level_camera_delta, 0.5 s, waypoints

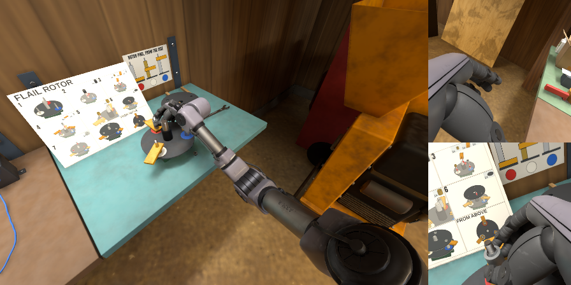R -243 475 601, -77 61 -19, -26 -3 96, 20, tips 15 28 124, 22 63 125, 5 63 125, -12 43 56, -28 40 51. L -563 333 -273, -82 57 3, 3 0 100, 96, tips 15 12 123, 26 -105 124, 5 -106 125, -16 -106 122, -40 -102 103. Base. Head -58 45. Camera 581, 0 71 71, 100 0 0

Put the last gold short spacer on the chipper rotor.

R500500500500500500514t500494500i501507500m500508500r500498508l500498508 L500500500t500500500i500500500m500500500 B500500500
